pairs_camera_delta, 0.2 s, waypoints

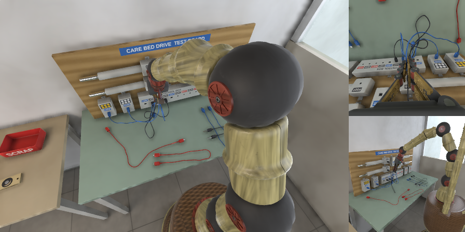R -91 -94 831, -11 27 96, -96 21 -17, 2. Base. Head -19 52. Camera 1644, 0 -62 -79

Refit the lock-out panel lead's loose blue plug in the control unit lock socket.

position x=+0 y=-15 z=-27 rotation rx=-6.0 ry=+4.9 rz=+3.8 grip=-2 | base forward=+0 left=+0 turn_left=+0.0 | head pan=-0.1 tilt=+0.0
